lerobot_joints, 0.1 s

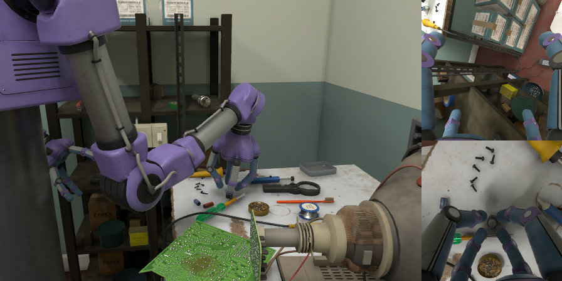R joints 9 1 101 66 -139 107, 518 -205 795, 2 21 -98, 65 -75 -15, 31, tips 0 -25 179, 25 0 179, 0 26 178, -25 0 179. L joints -46 51 113 108 -36 0, 332 281 744, 43 -64 -64, -90 -36 -24, 195, tips 0 110 179, 110 0 179, 0 -110 179, -110 0 179. Camera -247 -779 1233, 73 62 -30, 65 -76 0
{"right_j1.pos": 8.6, "right_j2.pos": 0.5, "right_j3.pos": 101.1, "right_j4.pos": 66.3, "right_j5.pos": -138.8, "right_j6.pos": 107.1, "right_grip.pos": 16, "right_thumb_x.pos": 0.0, "right_thumb_y.pos": -24.9, "right_thumb_z.pos": 178.7, "right_index_x.pos": 24.8, "right_index_y.pos": 0.3, "right_index_z.pos": 178.8, "right_middle_x.pos": 0.1, "right_middle_y.pos": 25.8, "right_middle_z.pos": 178.5, "right_ring_x.pos": -25.4, "right_ring_y.pos": -0.2, "right_ring_z.pos": 178.6, "left_j1.pos": -45.6, "left_j2.pos": 51.2, "left_j3.pos": 113.1, "left_j4.pos": 108.2, "left_j5.pos": -35.9, "left_j6.pos": -0.3, "left_grip.pos": 100, "left_thumb_x.pos": 0.0, "left_thumb_y.pos": 109.8, "left_thumb_z.pos": 178.8, "left_index_x.pos": 109.9, "left_index_y.pos": 0.0, "left_index_z.pos": 178.8, "left_middle_x.pos": 0.0, "left_middle_y.pos": -109.9, "left_middle_z.pos": 178.8, "left_ring_x.pos": -109.9, "left_ring_y.pos": 0.0, "left_ring_z.pos": 178.8}

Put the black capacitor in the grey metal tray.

{"right_j1.pos": 8.0, "right_j2.pos": 0.1, "right_j3.pos": 99.6, "right_j4.pos": 62.3, "right_j5.pos": -135.3, "right_j6.pos": 103.9, "right_grip.pos": 15, "right_thumb_x.pos": 0.0, "right_thumb_y.pos": -24.1, "right_thumb_z.pos": 178.7, "right_index_x.pos": 24.4, "right_index_y.pos": 0.3, "right_index_z.pos": 179.0, "right_middle_x.pos": 0.1, "right_middle_y.pos": 25.0, "right_middle_z.pos": 178.9, "right_ring_x.pos": -24.8, "right_ring_y.pos": -0.2, "right_ring_z.pos": 178.9, "left_j1.pos": -45.6, "left_j2.pos": 51.2, "left_j3.pos": 113.0, "left_j4.pos": 108.3, "left_j5.pos": -35.9, "left_j6.pos": -0.4, "left_grip.pos": 100, "left_thumb_x.pos": 0.0, "left_thumb_y.pos": 109.8, "left_thumb_z.pos": 178.8, "left_index_x.pos": 109.9, "left_index_y.pos": 0.0, "left_index_z.pos": 178.8, "left_middle_x.pos": 0.0, "left_middle_y.pos": -109.9, "left_middle_z.pos": 178.8, "left_ring_x.pos": -109.9, "left_ring_y.pos": 0.0, "left_ring_z.pos": 178.8}
